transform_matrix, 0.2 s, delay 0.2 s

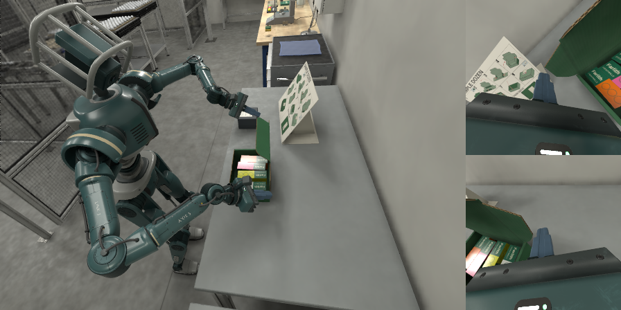R 588 -243 1051, 81 29 -50, 34 -94 0, 0. L 573 155 1116, 87 -11 -48, -46 -53 -71, 0. Base. Camera 556 -701 1701, -10 71 -69, 99 3 -11
right matrix: 0.475 0.339 0.812 0.588 0.170 -0.941 0.293 -0.243 0.863 -0.001 -0.505 1.051; gripper: 0.000
left matrix: 0.173 -0.457 0.872 0.573 -0.838 -0.534 -0.114 0.155 0.517 -0.711 -0.476 1.116; gripper: 0.000
base: 0.000 0.000 0.000

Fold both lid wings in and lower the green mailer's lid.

right matrix: 0.475 0.338 0.812 0.588 0.170 -0.941 0.292 -0.243 0.863 0.000 -0.505 1.051; gripper: 0.001
left matrix: 0.339 -0.460 0.820 0.586 -0.539 -0.810 -0.232 0.173 0.771 -0.364 -0.523 1.082
